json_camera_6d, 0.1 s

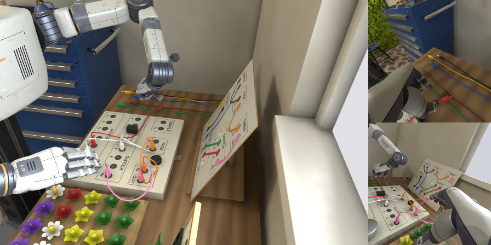R -260 109 639, 21 36 91, 84 -54 2, 96, tips 15 -12 123, 21 106 124, 4 106 125, -13 107 122, -28 104 102. L -116 -99 1110, 19 57 80, 82 35 -45, 14, tips 15 -26 124, 15 -67 126, 7 -44 74, -10 -41 66, -21 -39 59. Base. Camera 661, 2 -80 -60
{"right": {"position": [-0.260, 0.109, 0.639], "rotation": [-0.501, -0.759, 0.416, 0.839, -0.543, 0.019], "gripper": 0.096, "thumb": [0.015, -0.012, 0.123], "index": [0.021, 0.106, 0.124], "middle": [0.004, 0.106, 0.125], "ring": [-0.013, 0.107, 0.122], "little": [-0.028, 0.104, 0.102]}, "left": {"position": [-0.116, -0.099, 1.110], "rotation": [0.537, -0.744, 0.396, 0.821, 0.355, -0.447], "gripper": 0.014, "thumb": [0.015, -0.026, 0.124], "index": [0.015, -0.067, 0.126], "middle": [0.007, -0.044, 0.074], "ring": [-0.010, -0.041, 0.066], "little": [-0.021, -0.039, 0.059]}, "base": [0.000, 0.000, 0.000]}

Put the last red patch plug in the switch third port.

{"right": {"position": [-0.260, 0.109, 0.639], "rotation": [-0.501, -0.759, 0.416, 0.839, -0.544, 0.019], "gripper": 0.096, "thumb": [0.015, -0.012, 0.123], "index": [0.021, 0.106, 0.124], "middle": [0.004, 0.106, 0.125], "ring": [-0.013, 0.107, 0.122], "little": [-0.028, 0.104, 0.102]}, "left": {"position": [-0.113, -0.088, 1.120], "rotation": [0.540, -0.752, 0.377, 0.816, 0.359, -0.453], "gripper": 0.014, "thumb": [0.015, -0.026, 0.124], "index": [0.015, -0.068, 0.125], "middle": [0.007, -0.044, 0.075], "ring": [-0.010, -0.041, 0.066], "little": [-0.022, -0.040, 0.058]}, "base": [0.000, 0.000, 0.000]}
